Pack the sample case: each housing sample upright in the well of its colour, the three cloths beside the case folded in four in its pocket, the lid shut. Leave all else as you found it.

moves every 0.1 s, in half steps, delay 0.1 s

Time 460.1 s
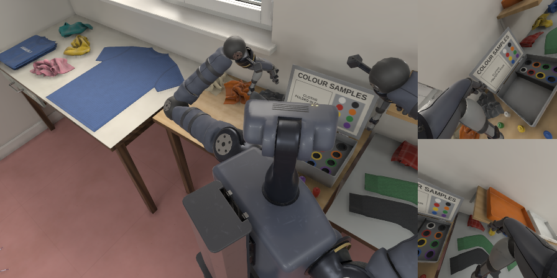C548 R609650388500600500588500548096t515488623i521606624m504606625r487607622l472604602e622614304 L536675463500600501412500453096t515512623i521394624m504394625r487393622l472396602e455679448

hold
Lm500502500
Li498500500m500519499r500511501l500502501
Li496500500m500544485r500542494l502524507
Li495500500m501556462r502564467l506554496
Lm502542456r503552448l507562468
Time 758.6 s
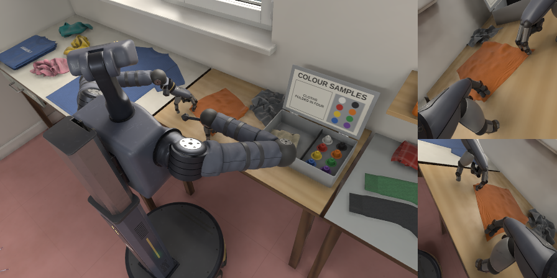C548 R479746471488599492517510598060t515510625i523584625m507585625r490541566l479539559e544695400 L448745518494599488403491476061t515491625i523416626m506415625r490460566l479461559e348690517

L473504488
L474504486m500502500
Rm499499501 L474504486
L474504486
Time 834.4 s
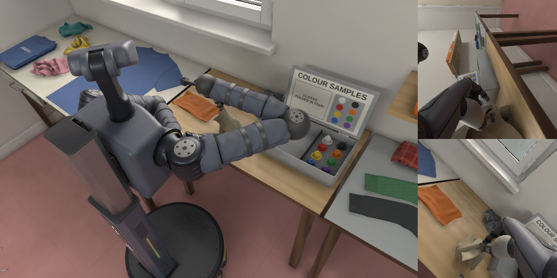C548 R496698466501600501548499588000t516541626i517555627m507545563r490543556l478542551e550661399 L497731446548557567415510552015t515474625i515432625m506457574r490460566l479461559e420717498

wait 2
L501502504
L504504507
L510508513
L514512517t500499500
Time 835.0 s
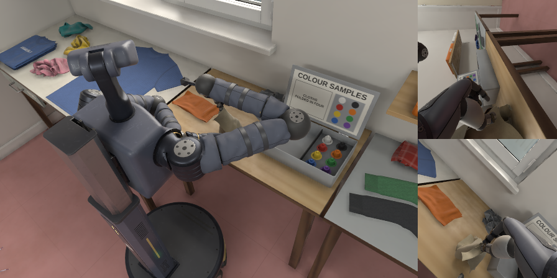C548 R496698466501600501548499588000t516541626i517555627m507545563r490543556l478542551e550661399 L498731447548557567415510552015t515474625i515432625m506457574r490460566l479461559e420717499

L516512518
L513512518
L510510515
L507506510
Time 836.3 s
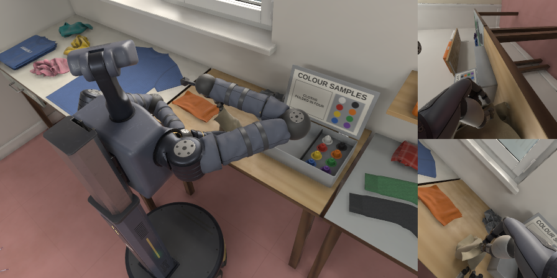C548 R496698466501600501548499588000t516541626i517555627m507545563r490543556l478542551e550661399 L502735452548557567415510552000t516464622i516440623m506456573r490460565l478461559e417716501

Lt500501501i500499501
Lt501488496i502512496m500500498r500499498l501500498
Lt500495500i501505500m500500501r500500501l501500500
Li499501501r500500501
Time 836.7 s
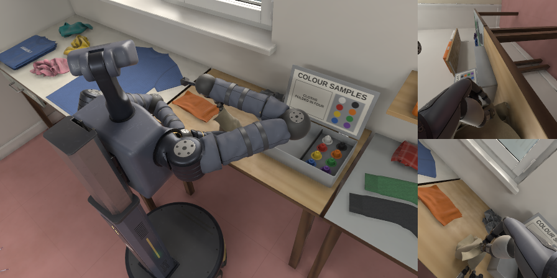C548 R496698466501600501548499588000t516541626i517555627m507545563r490543556l478542551e550661399 L502735452548557567415510552000t516464623i516441624m507456573r490460565l478461559e417716501

Li499498502
Lt500498501i500503501
Lt500496500
Lt500496500i501506500
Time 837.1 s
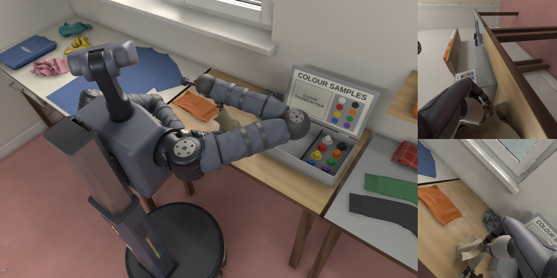C548 R496698466501600501548499588000t516541626i517555627m507545563r490543556l478542551e550661399 L502735452548557567415510552000t515462624i516443626m507457575r490460566l479461559e417716501

Lt500495500i501507499
Lt500494500i501507498
Li501507498
Lt501489496i502511496m500500499r500500499
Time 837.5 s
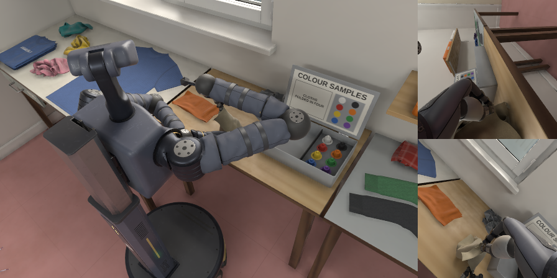C548 R496698466501600501548499588000t516541626i517555627m507545563r490543556l478542551e550661399 L502735452548557567415510552000t515461626i516447626m507457575r490460566l479461559e417716501

Lt502478490i504521491m500500497r500500497l500500498
Lt503468484i506530484
Lt503466484i506530484m500500497r500500497l501500497
Lm500500497r500500497
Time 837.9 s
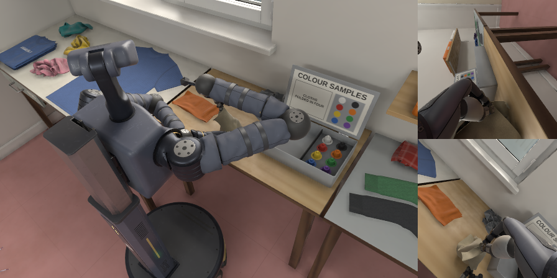C548 R496698466501600501548499588000t516541626i517555627m507545563r490543556l478542551e550661399 L502735452548557567415510552000t515461625i517449625m507456572r490460564l479461558e417716501

L500500500i506529484m500500497r500500497l501499498
Lt507469486m500500497r500500497l500500498
Lm500500497r500500497l500500498
Lm500500497l500500498
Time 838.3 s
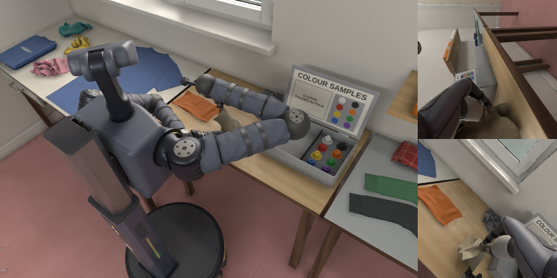C548 R496698466501600501548499588000t516541626i517555627m507545563r490543556l478542551e550661399 L502735452548557567415510552000t511458624i517451625m507456569r490460561l479460555e417716501

Lm500500497r500499497l500499498
Lm500500497l500499498
hold
Lm500499498r499499499l500499499
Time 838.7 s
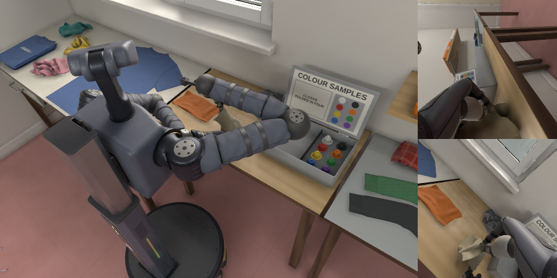C548 R496698466501600501548499588000t516541626i517555627m507545563r490543556l478542551e550661399 L502735452548557567415510552000t511457624i517451625m507456564r490459557l479459552e417716501

Ll500499499
R500500500500498500500 Lm500499499
R501500501 L496498499499504501500r500499499
R503500503500496500500 L491498497499508504500
R506500506500494500500 L486494497496510507500r500499499e493482521
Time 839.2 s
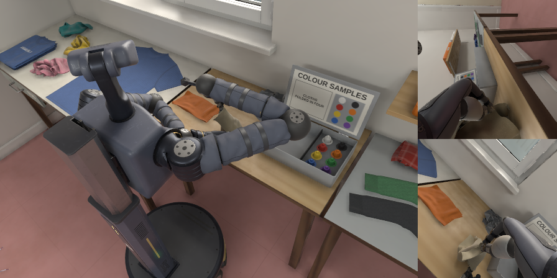C548 R496698466501600501547499588000t516541626i517555627m507545563r490543556l478542551e551661399 L501734452549558566416509554000t511457624i517451625m507455563r490458556l478459551e417716501

R507502507500492500500 L480492500496514510500r500499499
R509502508500490500500 L476490502494518511500
R510502507500488500500 L473490504493518513500
R510502507500486500500 L473488510492518511500
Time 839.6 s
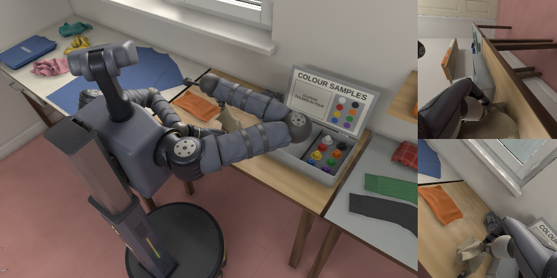C548 R498698468501600501541499591000t516541626i517555627m507545563r490543556l478542551e551662397 L497733451551563558422505563000t510457624i517451625m507455563r490457556l478458551e415712507

R511502506500482500500 L470488516493516510500
R513500507500480500500 L469490520493514510500
R513500507501482501500 L471490524493514510500
R511502506501482501500 L471488527493516510500
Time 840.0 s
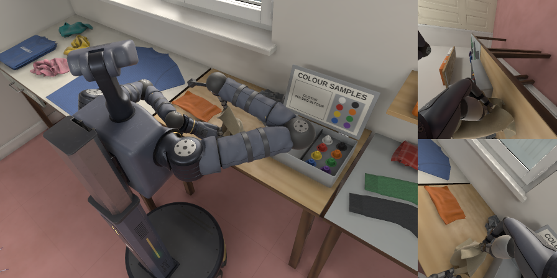C548 R500698469501600501529499596000t516541626i517555627m507545563r490543556l478542551e552664392 L491731454552570549429503571000t510457624i517451625m507455563r490457556l478459551e407705514

R513502504500482500500 L471488530493516510500
R511500506500480500500 L475486531492514509500
R511500506500482500500 L480484531492514509500
R511500506501484499500 L482484530496512507500
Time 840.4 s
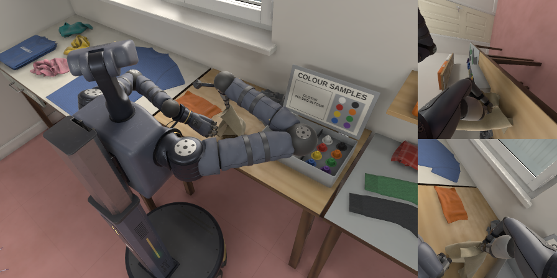C548 R503699470500600501515499599000t516541626i517555627m507545563r490543556l478542551e553665387 L485729460552576539438503578000t510457624i517451625m507455563r490457556l478459551e396696522

R511500503501484499500 L483484531499512507500
R511500500501484501500 L482484533499512507500e463440520
R510500501501484501500 L482484533497512506500
R510500501500484500500 L483482531497512506500
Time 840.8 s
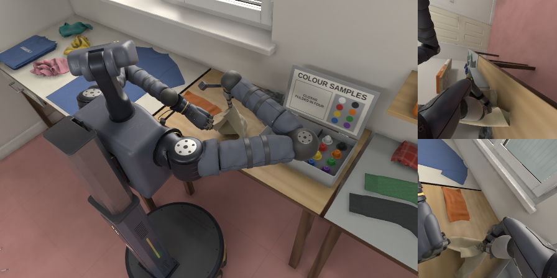C548 R505699471500600502504498600000t516541626i517555627m507545563r490543556l478542551e553666384 L481725467552579533445501583000t510457624i517451625m507455563r490457556l478459551e388684527

R510500501500484500500 L483482531497512506500
R510500499500484500500 L483480531497512506500
R510500499500484500500 L485480530499512507500
R511500500500484500500 L486478528499512507500
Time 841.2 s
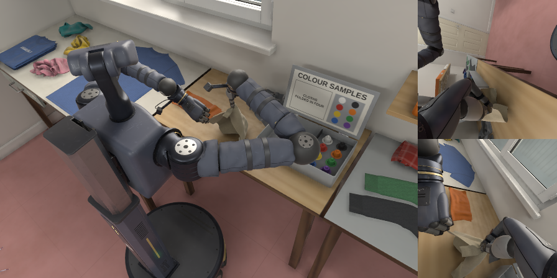C548 R507699471500600502492498600000t516541626i517555627m507545563r490543556l478542551e553667381 L477721473551581527452501588000t510457624i517451625m507455563r490457556l478459551e380673529

R511500503500484500500 L487478524497510506500
R510500504500486500500e501498493 L489476523499510504500
R510498504500486500500e500496497 L492476520499510504500
R510496504500486500500e500494497 L493476518499510504500
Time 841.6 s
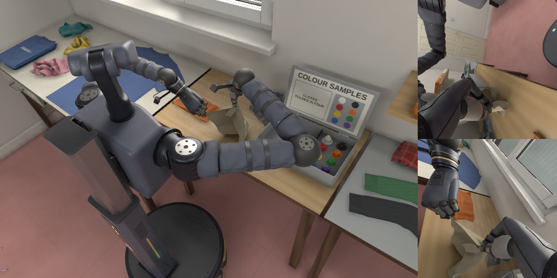C548 R510699472500600502479498598000t515541626i517555627m507545563r490543556l478542551e554667379 L475716479550584522460500592000t510457624i517451625m507455563r490457556l478459551e374664529

R510496504500488500500e500498500 L499474518499510504500
R511494503500490500500 L503474520500510503500
R513492504500490500500 L506474520500510503500
R511486506500488500500 L509468523499508501500
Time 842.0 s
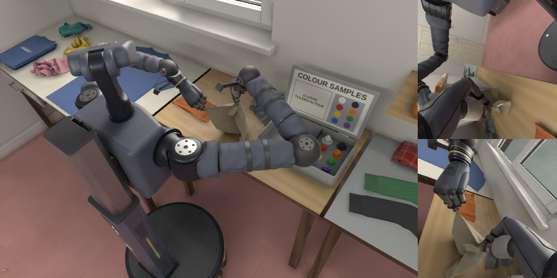C548 R511698473499600502472498596000t515541626i517555627m507545563r490543556l478542551e553667379 L475711482550585518466500594000t510457624i517451625m507455563r490457556l478459551e373663529

R511488506500488500500 L512470523499508501500
R511486506500488500500 L514470523499508501500e514490500
R511486506500488500500 L517470522500510503500
R511486506500488500500 L517470522500510503500
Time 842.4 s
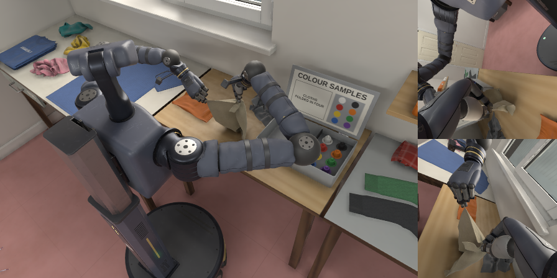C548 R514695474499600502463498593000t515542626i517555627m507545563r490543556l478542551e553667379 L478705487550585514472500596000t510457624i517451625m507455563r490457556l478459551e374662529

R511486506500488500500 L517470522500508503500
R513484507500490500500 L517472522499508501500
R513486507499490499500 L517472522499508501500
R513486507499488499500 L517476522500508500500
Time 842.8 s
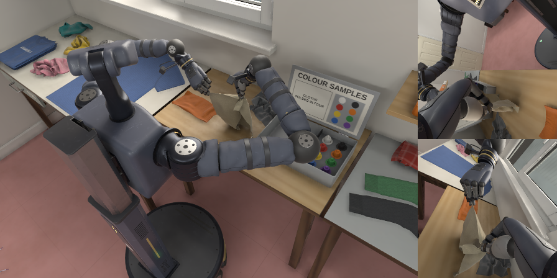C548 R516692475499600501456498590000t515542626i517555627m507545563r490543556l478542551e553666381 L481699491549586510479500598000t510457624i517451625m507455563r490457556l478459551e379661529

R514486508500488500500 L517476522500508500500
R514488508500490500500 L517478522501506501500
R514488508500492500500 L519476521500506500500
R516488510500492500500 L519478521500506500500e521488498
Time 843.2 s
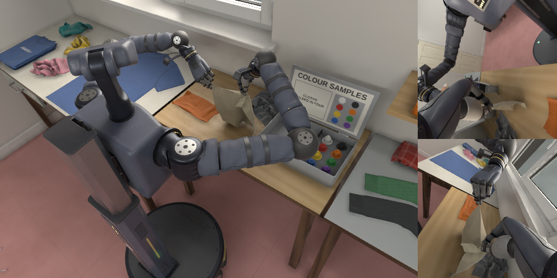C548 R519690477499600501449499586000t515542626i517555627m507545563r490543556l478542551e553666384 L485693496549587508484500599000t510457624i517451625m507455563r490457556l478459551e383660529

R514488511500490500500 L519478521500508500500
R516488513500490500500 L519478524500506500500
R516488513500490500500 L521480524500506500500
R516488513500490500500 L521480524500506500500
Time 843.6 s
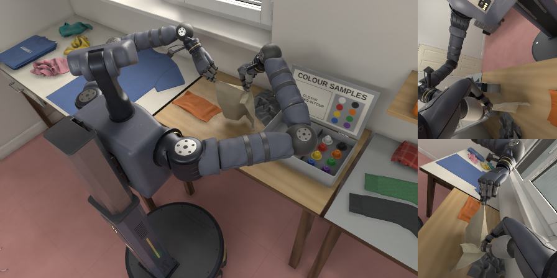C548 R523687479499600501443499582000t515542626i517555627m507545563r490543556l478542551e553665387 L489689501550587505489500599000t510457624i517451625m507455563r490457556l478459551e388658529

R516486513500492500500 L523480522500506500500
R517486514501492499500 L523482522501506499500
R516488515501490499500 L521482521501506499500
R514488514500492500500 L520484520500506500500
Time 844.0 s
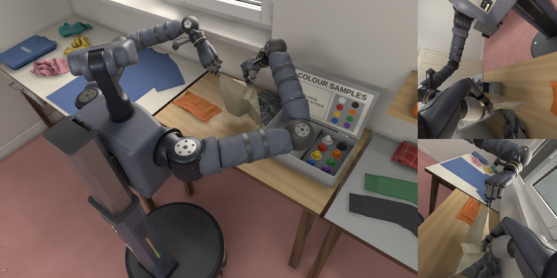C548 R526684482499600501437498578000t515542626i517555627m507545563r490543556l478542551e552665391 L494685506550586503494500600000t510457624i517451625m507455563r490457556l478459551e395658528

R511490511500494500500 L517488517e525486494
R510492507500496500500 L514492511501504501500e520490494
R506496503 Le511496497
R501498501 L503498500
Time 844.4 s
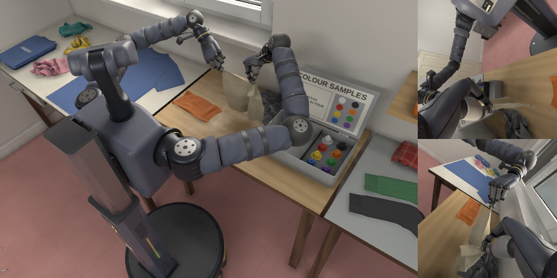C548 R529682485499600501434498575000t515542626i517555627m507545563r490543556l478542551e552664395 L498683509550587501497500600000t510457624i517451625m507455563r490457556l478459551e400656527

hold
L499500501
hold
hold
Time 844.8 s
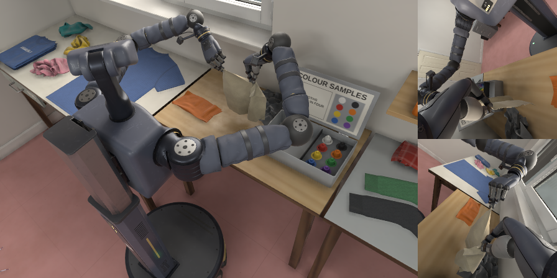C548 R529682485499600501434498575000t515542626i517555627m507545563r490543556l478542551e552664395 L498683509550587502497500600000t510457624i517451625m507455563r490457556l478459551e401656526

hold
hold
hold
hold
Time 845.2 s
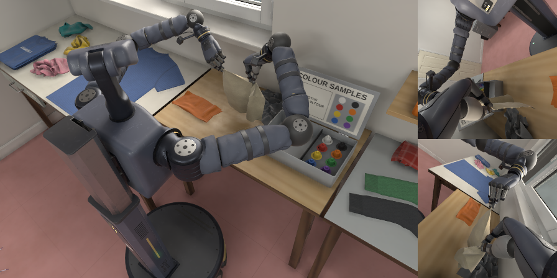C548 R529682485499600501434498575000t515542626i517555627m507545563r490543556l478542551e552664395 L498683509550587502497500600000t510457624i517451625m507455563r490457556l478459551e401656527

hold
hold
hold
hold
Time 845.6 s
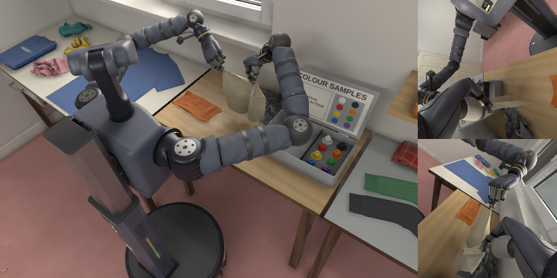C548 R529682485499600501434498575000t515542626i517555627m507545563r490543556l478542551e552664395 L498683509550587502497500600000t510457624i517451625m507455563r490457556l478459551e401656526

hold
hold
hold
hold
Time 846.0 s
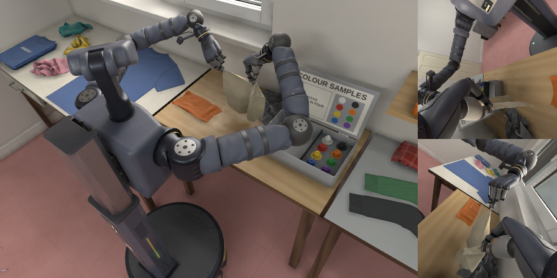C548 R529682485499600501434498575000t515542626i517555627m507545563r490543556l478542551e552664395 L498683509550587502497500600000t510457624i517451625m507455563r490457556l478459551e401656526

hold
hold
hold
hold
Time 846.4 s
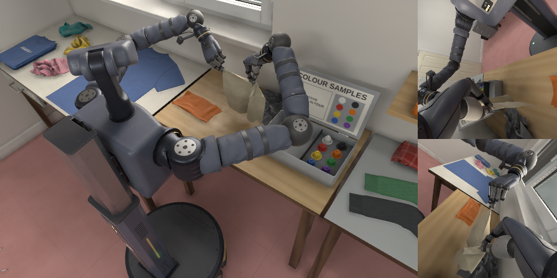C548 R529682485499600501434498575000t515542626i517555627m507545563r490543556l478542551e552664395 L498683509550587502497500600000t510457624i517451625m507455563r490457556l478459551e401656526

hold
hold
hold
hold
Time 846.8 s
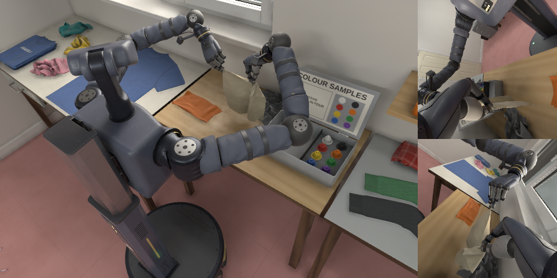C548 R529682485499600501434498575000t515542626i517555627m507545563r490543556l478542551e552664395 L498683509550587502497500600000t510457624i517451625m507455563r490457556l478459551e401656526

hold
hold
hold
hold
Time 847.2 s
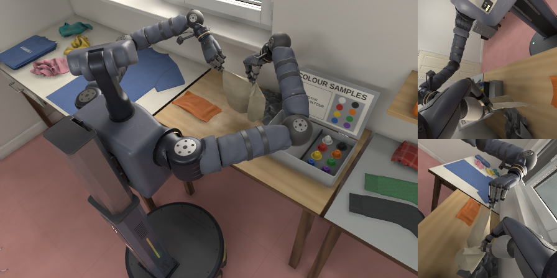C548 R529682485499600501434498575000t515542626i517555627m507545563r490543556l478542551e552664395 L498683509550587502497500600000t510457624i517451625m507455563r490457556l478459551e401656526

hold
hold
hold
hold
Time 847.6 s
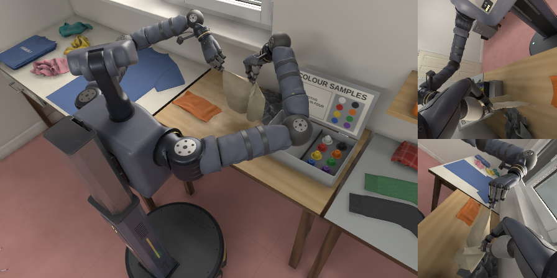C548 R529682485499600501434498575000t515542626i517555627m507545563r490543556l478542551e552664395 L498683509550587502497500600000t510457624i517451625m507455563r490457556l478459551e401656526

hold
hold
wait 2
R506500503500498500500 L507500504
R511502508 L513502510
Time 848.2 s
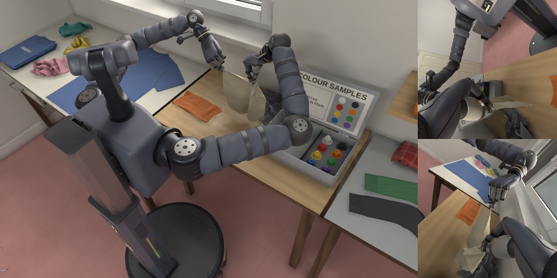C548 R529682485499600501434498575000t515542626i517555627m507545563r490543556l478542551e552664395 L498683509550587502497500600000t510457624i517451625m507455563r490457556l478459551e401656526

R521506515500496500500 L521504515500502500500
R528508520500494500500 L528508520500504500500
R528510520500494500500 L528512520
R524514515499494499500 L524516515500504500500
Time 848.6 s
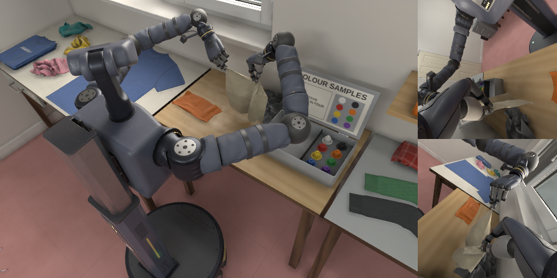C548 R533684488498600501431498573000t515542626i517555627m507545563r490543556l478542551e550664400 L503684512550587501499500600000t510457624i517451625m507455563r490457556l478459551e408657525

R513516507500494497500 L514516508
R503518500501492499500 L504516501501504499500
R491520489500492500500e504506487 L490518490501506499500e493506504
R481522479500494500500 L480522480500506500500e476508507
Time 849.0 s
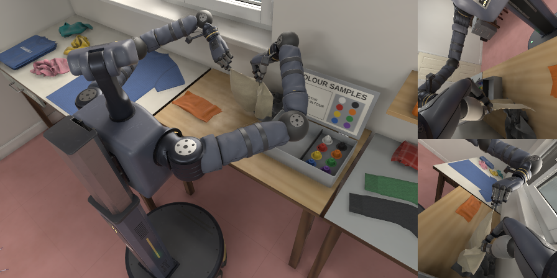C548 R536687490499600501428499570000t515542626i517555627m507545563r490543556l478542551e550665401 L505687514550587500501500600000t510457624i517451625m507455563r490457556l478459551e410658524

R479522476500494500500 L477524478500506500500e477510509
R477524478500494500500 L477524478499506501500e479512507
R480524480500494500500 L480524480
R481526479500494500500 L480524480499504501500
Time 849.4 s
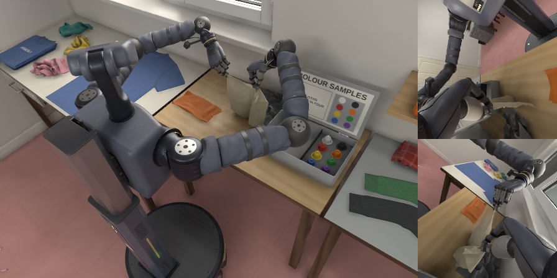C548 R532691485499600501425499566000t515542626i517555627m507545563r490543556l478542551e551667397 L501692509550587497506500600000t510457624i517451625m507455563r490457556l478459551e406660526

R481522479500494500500 L480522480500506500500
R479522479500494500500 L480522480501506501500
R480522480500494500500 L480524480501506501500
R480524480499494501500 L480524480499506501500
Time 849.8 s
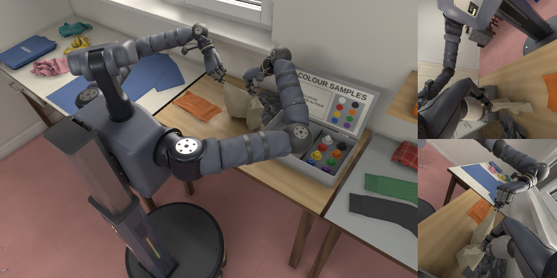C548 R528697481499600501422499563000t515542626i517555627m507545563r490543556l478542551e552671392 L497697505549587496509500600000t510457624i517451625m507455563r490457556l478459551e402663527

R480524480499494501500 L480524480499504501500
R481524482500494500500 L480524480499504501500
R481524479 L480524480500506503500
R480524480500496500500 L481524482e486502503
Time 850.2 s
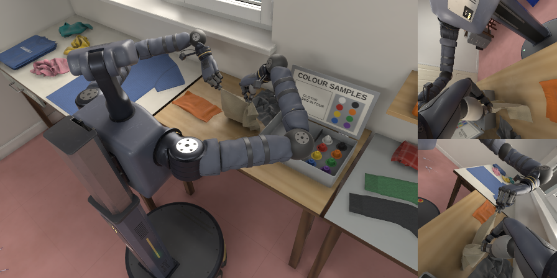C548 R524702477499600501420499560000t515542626i517555627m507545563r490543556l478542551e552673389 L493702501548587494512500599000t510457624i517451625m507455563r490457556l478459551e399666527

R481524482500494500500e501508482 L481524482501504501500
R481526482e501504482 L481524482500506500500
R481526482500496500500 L481524482499506501500
R480526480499496501500 L481526482500504503500
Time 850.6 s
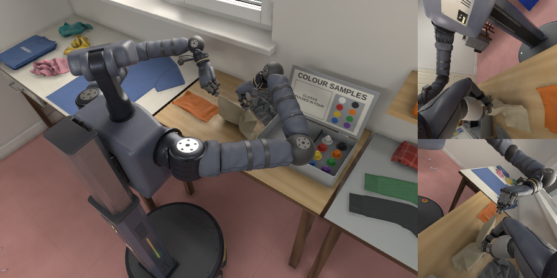C548 R520707473499600501418499557000t515542626i517555627m507545563r490543556l478542551e553675385 L489707497547588492516500599000t510457624i517452625m507455563r490457556l478459551e396667528

R481524482499494501500 L481526482501504501500
R481526482 L481526482501504501500
R481526482500496500500 L481526482499504501500i505524486
R483526480500496500500 L480526483499506501500t510480491i503513492
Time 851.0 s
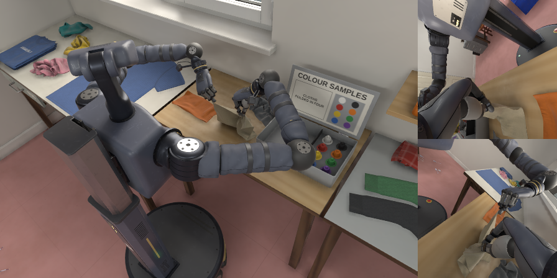C548 R515713469499600500416499554000t515542626i517555627m507545563r490543556l478542551e552678382 L485713493546588491519500598000t508448621i520465619m507454563r490457556l478459551e393670528

R481526482500496500500 L481526482
R481528482500496500500 L483526483501504501500
R481526482500496500500 L483526483501504501500i503514491
R481526482501496501500 L483526483500504503500t507509504i497486506m500502504r500501503l501501503
